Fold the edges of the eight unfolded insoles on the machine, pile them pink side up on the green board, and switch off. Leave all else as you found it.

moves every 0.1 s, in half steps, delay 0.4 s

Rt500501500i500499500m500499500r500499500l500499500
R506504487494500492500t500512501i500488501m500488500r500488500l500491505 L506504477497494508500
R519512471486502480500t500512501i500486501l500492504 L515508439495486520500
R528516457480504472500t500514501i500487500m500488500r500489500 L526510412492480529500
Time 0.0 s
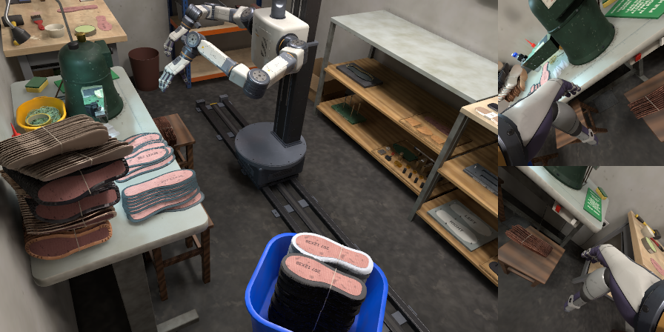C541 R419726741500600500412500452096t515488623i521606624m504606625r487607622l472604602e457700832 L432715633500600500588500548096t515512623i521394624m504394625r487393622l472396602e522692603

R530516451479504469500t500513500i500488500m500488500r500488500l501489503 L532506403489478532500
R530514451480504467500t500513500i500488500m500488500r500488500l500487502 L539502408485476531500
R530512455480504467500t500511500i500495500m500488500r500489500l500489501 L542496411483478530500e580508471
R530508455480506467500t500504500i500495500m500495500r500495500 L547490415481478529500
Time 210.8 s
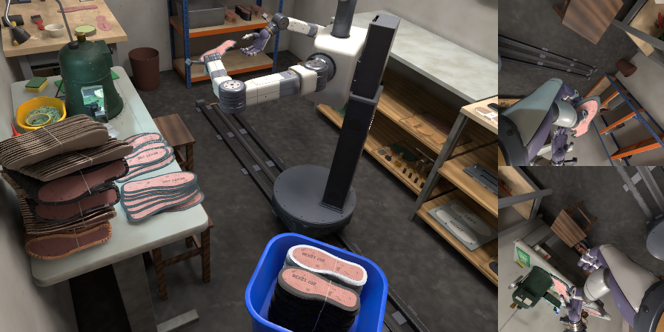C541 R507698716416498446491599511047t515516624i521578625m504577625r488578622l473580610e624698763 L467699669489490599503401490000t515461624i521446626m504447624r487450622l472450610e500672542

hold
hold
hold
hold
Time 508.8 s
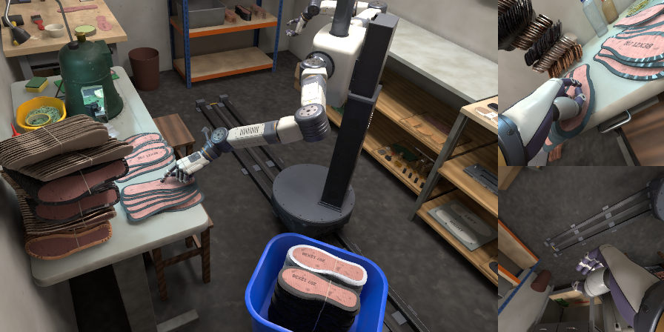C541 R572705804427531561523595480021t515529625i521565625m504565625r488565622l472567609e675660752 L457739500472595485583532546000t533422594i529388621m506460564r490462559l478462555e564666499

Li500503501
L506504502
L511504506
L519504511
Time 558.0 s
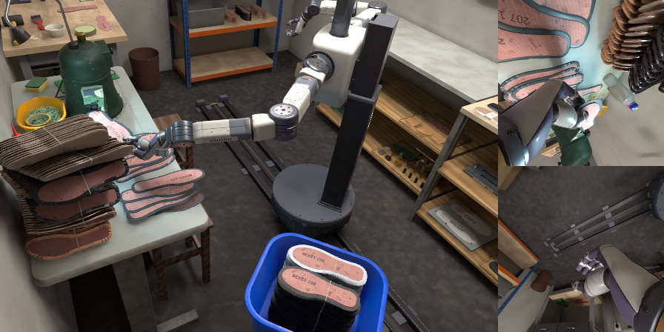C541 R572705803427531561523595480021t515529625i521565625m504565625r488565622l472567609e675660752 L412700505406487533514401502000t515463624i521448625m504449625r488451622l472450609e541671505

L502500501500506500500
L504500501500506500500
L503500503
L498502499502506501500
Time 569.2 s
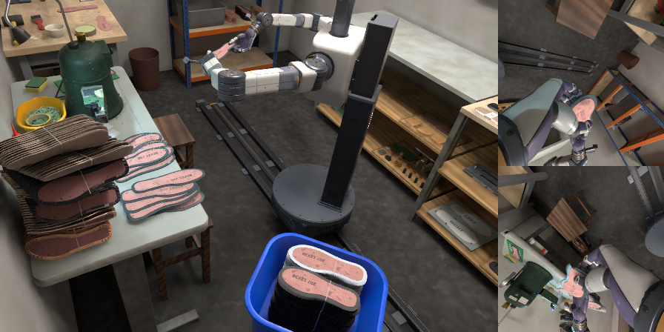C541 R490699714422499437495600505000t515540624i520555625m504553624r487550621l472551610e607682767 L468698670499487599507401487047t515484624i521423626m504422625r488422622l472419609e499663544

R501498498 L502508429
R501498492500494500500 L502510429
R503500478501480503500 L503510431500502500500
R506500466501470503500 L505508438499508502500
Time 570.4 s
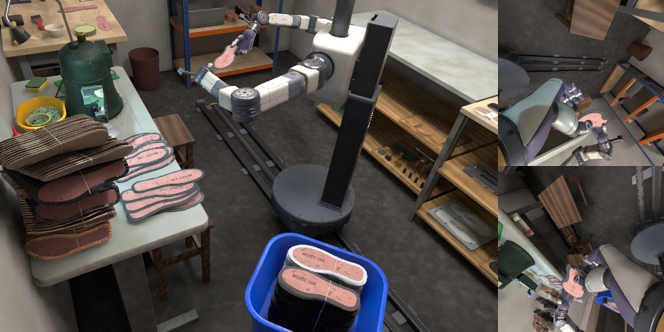C541 R494698703447498415491600504000t515540624i521555625m504553625r487550621l472551610e601685765 L474701645524489596508401487047t515484624i521423626m504422625r488422622l472419609e510670527

R524500481499464502500 L567498534503554510500e462498555
R525498483501464504500 L556498532502546507500
R526498486501464504500 L533498520501526504500
R521498488499470502500
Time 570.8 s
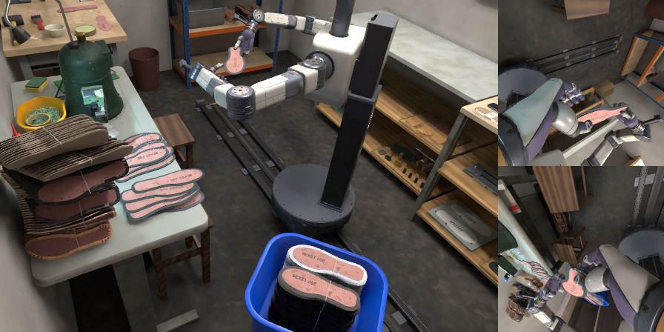C541 R499698697469498405488599502000t515539624i521554625m505553625r487550621l472551610e596687763 L486701646558493581510402484047t515484624i521423626m504422625r488422622l472419609e505672534

R511498493
R503498497500494500500
hold
hold
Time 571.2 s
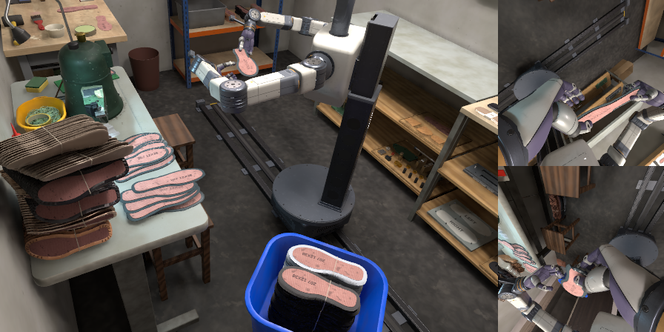C541 R505698694493498400486599499000t515539624i521554625m505553625r487550621l472551610e591687761 L496701651577495564510402480047t515484624i521423626m504422625r488422622l472419609e501671540

hold
hold
R501500498
hold
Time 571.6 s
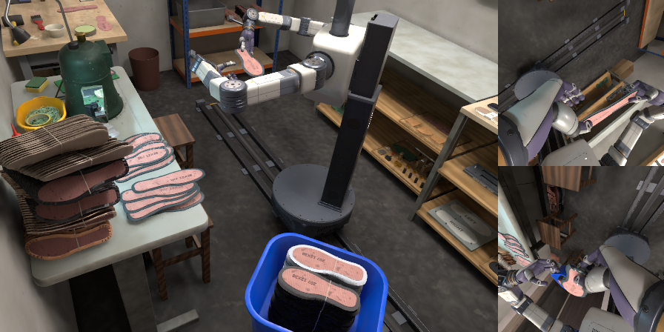C541 R506698693498498400486599498000t515539624i521554625m505553625r487550621l472551610e591687761 L496701651577495564510403480047t515484624i521423626m504422625r488422622l472419609e501671540

hold
hold
hold
hold
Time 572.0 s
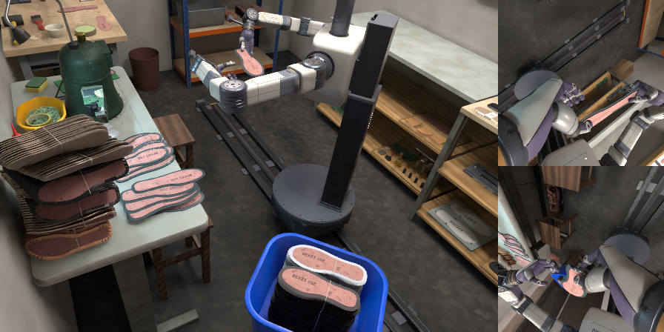C541 R506698693498498400486599498000t515539624i521554625m505553625r487550621l472551610e591687761 L496701651577495564510403480047t515484624i521423626m504422625r488422622l472419609e501671540

Rm500497499r501499500
hold
hold
L503500503t500498500i500502500m500501500r500501500
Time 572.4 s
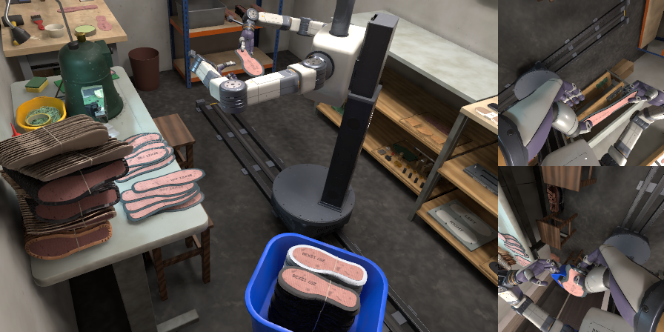C541 R506698693498498400486599498000t515539624i521554625m505553625r487550621l472551610e591687761 L496701651577495564510402480047t515484624i521423626m504422625r488422622l472419609e501671540

L518500515t500494500i500505500m500505500r500505500l500504500
L536500530501498498500i500505500
R500500500 L546498537t500495500i500506500m500505500r500505500l500504500
L546498537499498496500t500496500i500506500m500505500r500505500l500504500
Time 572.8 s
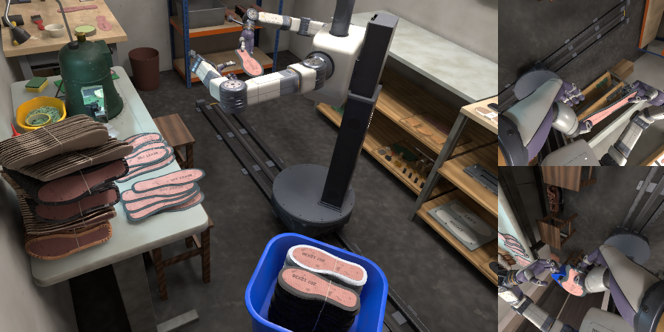C541 R506698693498498400486599498000t515539624i521554625m504553625r488551622l472551610e591687761 L496701651577495564510402480047t515484624i521423626m504422625r488422622l472419609e501671540

L539498533499498497500i500506500m500505500r500505500l500504500
L534500529t500496500i500506500m500505500r500505500l500504500
L529498525t500496500i500506500m500505500r500505500l501505500
L524498521t500496500i500506500m500505500r500505500l501505500
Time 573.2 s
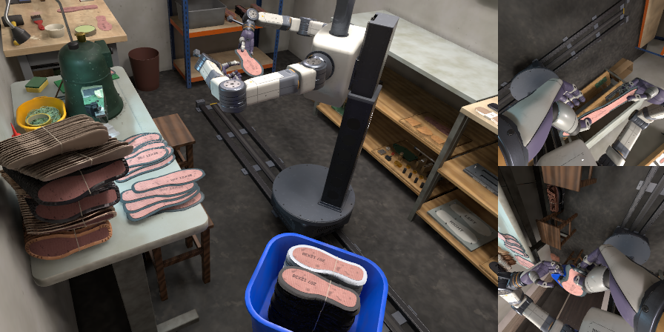C541 R506698693498498400486599498000t515539624i521554625m504553625r488551622l472551610e591687761 L502701655576494565509402480036t515479624i521428626m504427625r488427622l472423609e500671542

L514498513t500496500i500506500m500505500r500505500l500505500
Lt500496500i500506500m500505500r500505500l500505500
Lt499496500i500506500m500505500r500505500l500505500
Lt499496500i500506500m500505500r500505500l500506500
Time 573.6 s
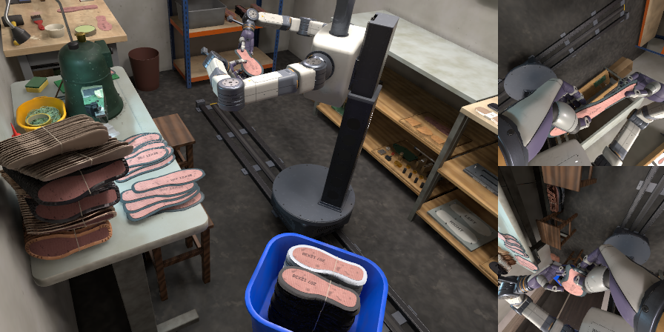C541 R506698693498498400486599498000t515539624i521554625m504553625r488551622l472551610e591687761 L509701661575493565508402480024t515474624i521436626m504434625r488433622l472429609e498672545

Lt500495500i500506499m500505500r500505500l500506500
Lt500495500m500505500r500505500l500506500
Lt500495500m500505500r500505500l500506500
Lt500498500m501500500r500508500l500509500
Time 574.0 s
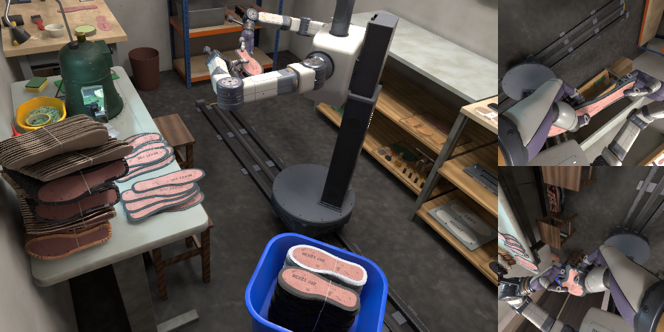C541 R506698693498498400486599498000t515539624i521554625m504553625r488551622l472551610e591687761 L511700663575493565508402480013t515470624i521444626m504440625r488440622l472435610e498672546

Lt501495498i499504499m500500499
Lt501491497i499507498m500501499
Lt501489496i499508497m500502499
hold
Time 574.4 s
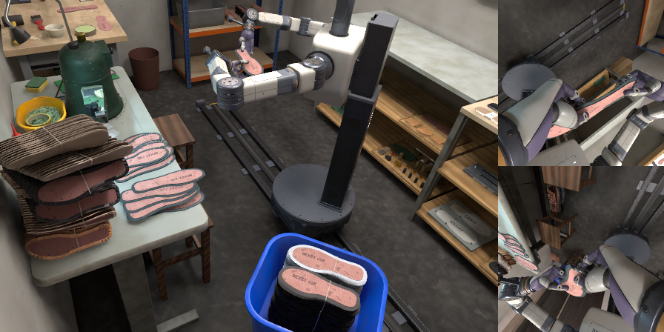C541 R506698693498498400486599498000t515539624i521554625m504553625r488551622l472551610e591687761 L511700663575493565508402481003t515465625i521448626m504446625r488446622l472443610e498672546

Lt501488496i499509496m500502499r500502499l500501500
Rt501514495m500497498r500497499 Lt501489497r500503499
hold
hold
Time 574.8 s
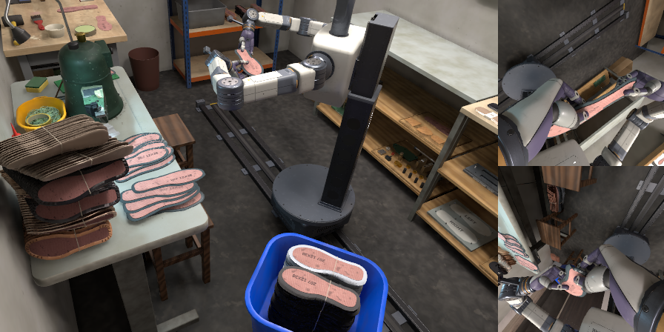C541 R506698693498498400486599498000t515539624i521554625m504553625r488551622l472551610e591687761 L511700663575493565508402481000t515463624i521448626m504448624r488452622l472450610e498672546

hold
Rt501509497i500495498m500498499
Rt500502500i500499500m500499500r500499500
Rt500498500i500502500m500502500r500502500l500502500
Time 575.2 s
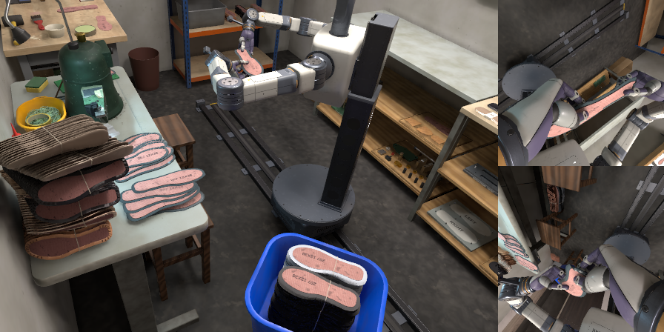C541 R506698693498498400486599498000t515539624i521554625m504553625r488550622l472551610e591687761 L511700663575493565508402481000t515463624i521448625m504449624r487452622l472451610e498672546

Rt500497500i500504500m500504500r500504500l500504500
Rt500494499i500507500m500508500r499509500l500507500
Rt500482500i500518500m500514500r500523500l500521500
Rt499480500i500517500m500517500l500524500
